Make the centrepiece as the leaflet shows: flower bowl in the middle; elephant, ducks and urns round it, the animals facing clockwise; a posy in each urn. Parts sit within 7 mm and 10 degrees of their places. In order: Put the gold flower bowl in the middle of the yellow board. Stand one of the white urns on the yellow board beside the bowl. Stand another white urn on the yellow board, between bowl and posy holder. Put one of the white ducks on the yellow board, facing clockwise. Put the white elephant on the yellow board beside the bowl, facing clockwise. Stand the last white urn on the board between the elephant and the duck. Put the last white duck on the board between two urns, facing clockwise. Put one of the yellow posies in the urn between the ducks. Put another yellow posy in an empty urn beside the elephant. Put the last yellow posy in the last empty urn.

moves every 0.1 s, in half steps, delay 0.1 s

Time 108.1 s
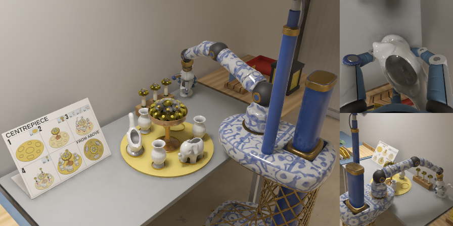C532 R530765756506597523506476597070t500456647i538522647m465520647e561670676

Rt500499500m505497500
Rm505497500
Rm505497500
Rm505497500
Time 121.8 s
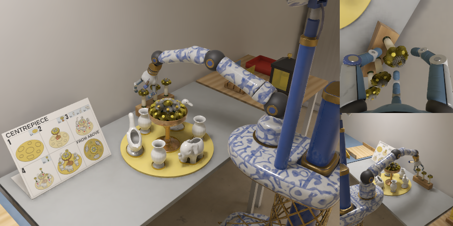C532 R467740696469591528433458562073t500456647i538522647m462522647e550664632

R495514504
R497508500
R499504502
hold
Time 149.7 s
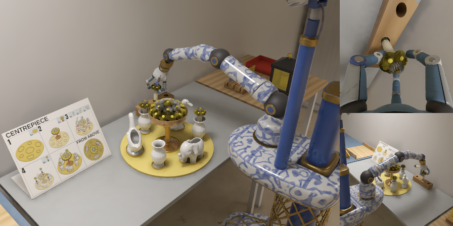C532 R482741713469591528433458561049t500468646i528516646m472516646e558664640

R500466500i498499500
R500452500
R500442500
R500444500
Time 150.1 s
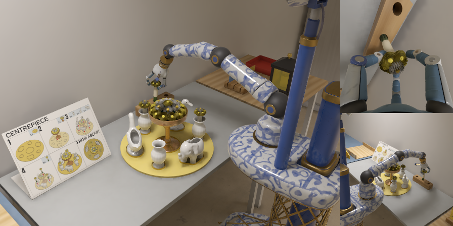C532 R481733713469591528433458561049t500468646i529516647m472516646e559660640

R501456498
R500468500
R500478500
R500488500
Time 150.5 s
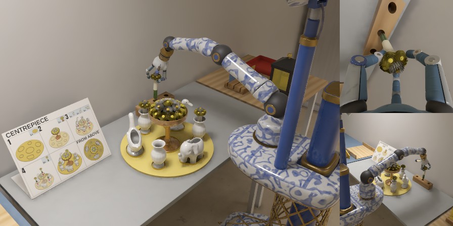C532 R481724713469591528433458561049t500468646i529516647m472516646e560659639

hold
hold
hold
R501484498
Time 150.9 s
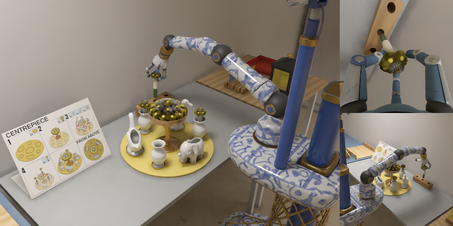C532 R481723713469591528433458561049t500468646i529516647m472516646e560659639

R501464496500498500500
R500438490500494500500
R499422482500490500500
R500418467500488500500
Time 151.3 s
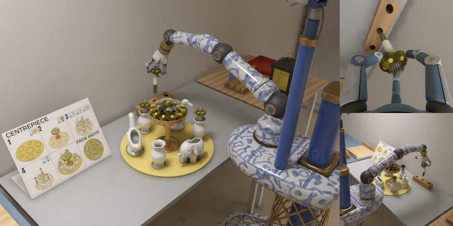C532 R481711711467591527431458558049t500468646i529516647m472516646e561655638

R499424452500488500500
R495430436500486500500
R493440422498484499500
R493450410500482497500
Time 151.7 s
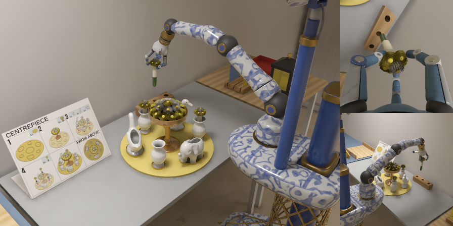C532 R480697698465591523425458551049t500468646i529516647m472516646e565642630

R492460404501480498500
R491468398500478500500
R488472396498476499500
R488476396498476499500
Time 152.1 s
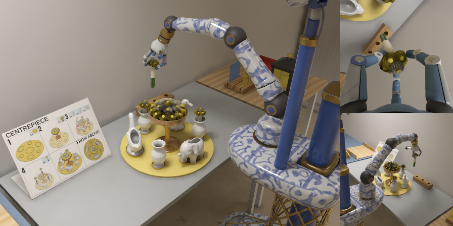C532 R478689676462591518418458538049t500468646i529516647m472516646e570629620

R487478395498476499500
R487476398500476500500
R484474398500476500500
R486472399500476497500
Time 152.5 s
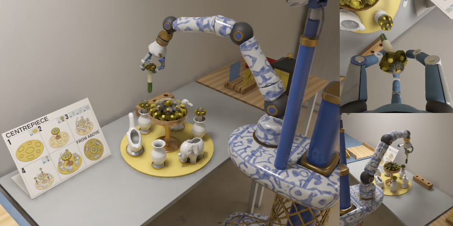C532 R474683651459591511412458520049t500468646i529516647m472516646e574623611

R487472398500474497500
R490472397500474500500
R493476397500476500500
R501482396498476499500
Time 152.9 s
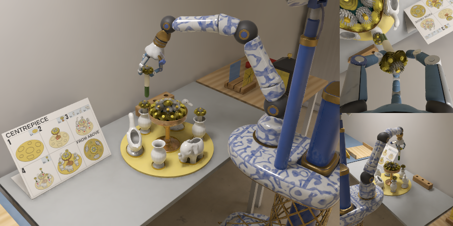C532 R472678631458591505409458505049t500468646i529516647m472516646e577619604

R507488395498476499500
R518498396500478500500
R526508399500478500500
R533518402500478500500
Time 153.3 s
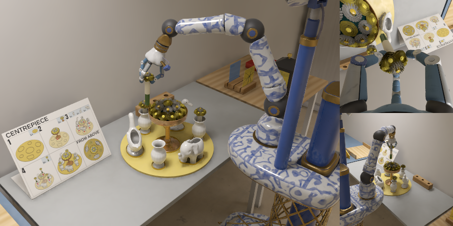C532 R476678608458591498410458490049t500468646i529516647m472516646e582615598

R540528407500480500500
R545540411498482499500
R543548420500484497500
R537556435501486498500
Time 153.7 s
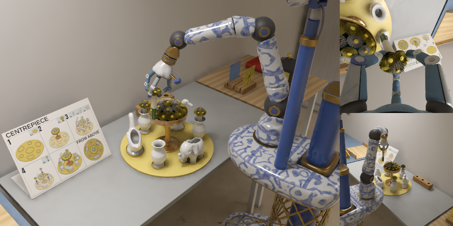C532 R485686589459591492412459478049t500468646i529516647m472516646e590611592

R530560450500488500500
R522554467498492499500
R512546481498494499500
R504536491
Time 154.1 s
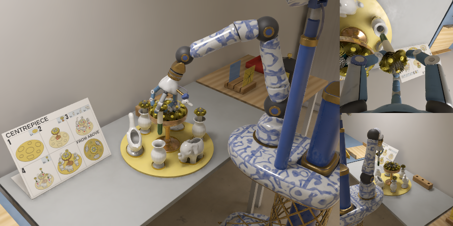C532 R490698581460591489414459472049t500468646i529516647m472516646e591611591

R502526497500498500500
R502514501
hold
hold
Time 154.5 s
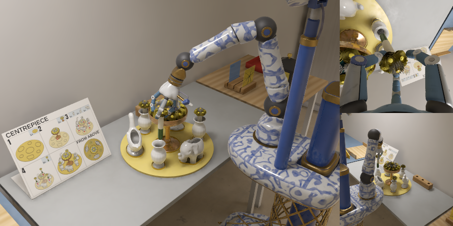C532 R490702580460591489414459471049t500468646i529516647m472516646e589611591

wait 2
R494506501
R489516504
R488524506
R492532504
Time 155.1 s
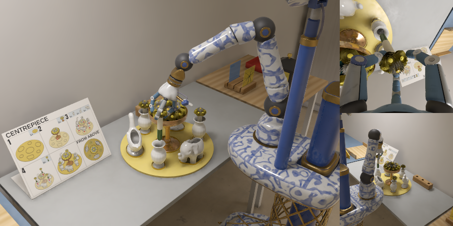C532 R488704581460591489414459471049t500468646i529516647m472516646e587612592

R496546502
R497560500
R500566500
R500566500
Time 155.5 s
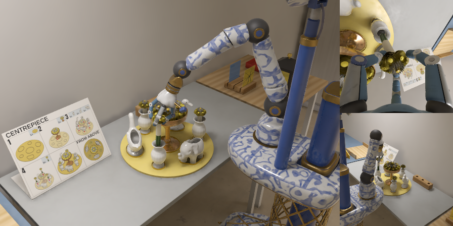C532 R487715581460591489414459471049t500468646i529516647m472516646e581615594

R502562501498500499500
R500556500
R500546500
R501534498
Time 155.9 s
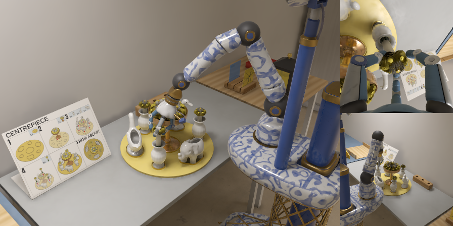C532 R488728581461591488414459471049t500468646i529516647m472516646e574619596

R502522501
R500514500
R500508500
R500504500m502500500
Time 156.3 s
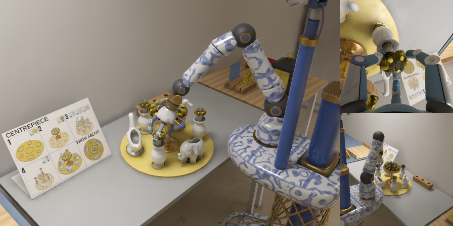C532 R488733581461591488414459471049t500468646i529516647m472516646e571620596

Rt500501500i499500500m501500500
Rt500499500i501500500m499500500
Rt500498500i501501500m499500500
R500500500t500497500i502501500m498501500
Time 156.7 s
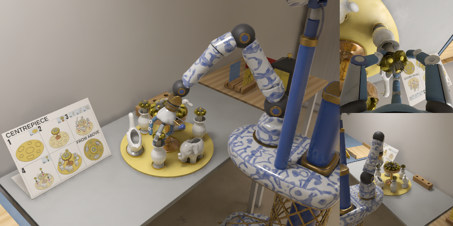C532 R488733581461591488414459471051t500467647i529517647m471516647e571620596

Rt500497500i503502500m498502500
Rt500494500i505503500m495503500
Rt500490500i508505500m492505500
hold
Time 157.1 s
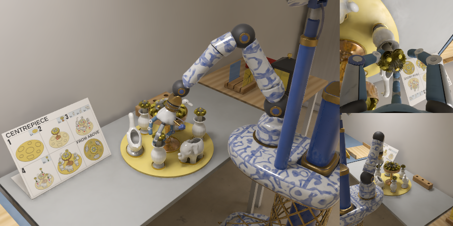C532 R488733581461591488414459471062t500461647i534519647m467519647e571620596

Rt500495500m495503500
hold
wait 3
R504492501
R509480502
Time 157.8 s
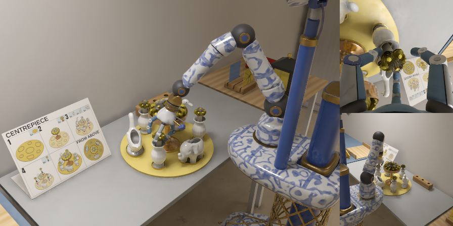C532 R488733581461591488414459471072t500456647i538522647m462522647e572620596

R516464505
R522450507
R525440506
R527432508t500497500i502501500m498502500
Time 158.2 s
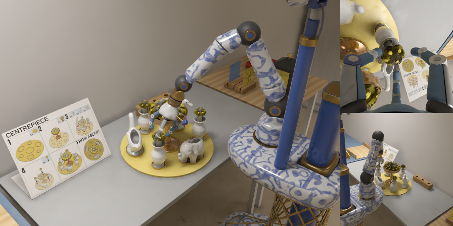C532 R491724582460591488414459471072t500456647i538522647m462522647e581615596

R528424506t500492500i507504500m493504500
R529420504t500487500i512507500m488507500
R537424501t500487500i512507500m488507500
R548428496
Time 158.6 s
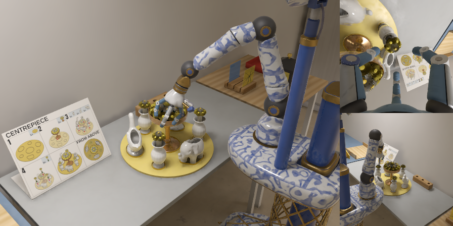C532 R497708584460591488414459471090t500446647i546527647m454527647e595610591

R552432494
R549436495
R537452498
R523468500
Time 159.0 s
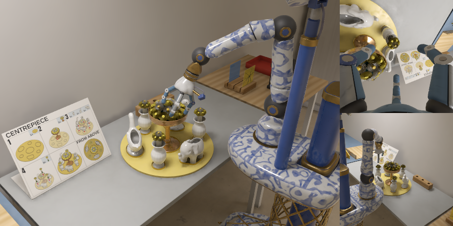C532 R508694582460591488414458471103t500440647i552530647m449530647e610607581

R510484500
hold
hold
hold
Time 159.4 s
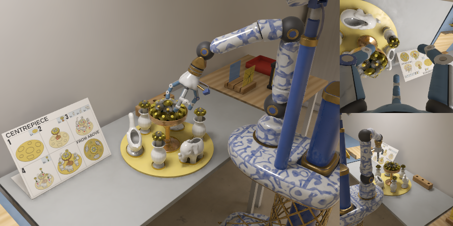C532 R510691582460591488414459471103t500440647i552530647m448530647e611607580

hold
hold
hold
hold
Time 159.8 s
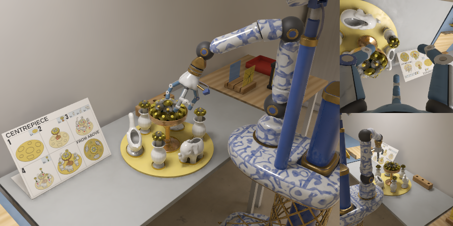C532 R510691582461591488414459471103t500440647i552530647m448530647e611607580

hold
hold
hold
hold
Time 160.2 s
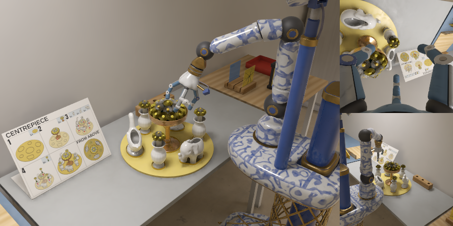C532 R510691582461591488414459471103t500440647i552530647m448530647e611607580

done
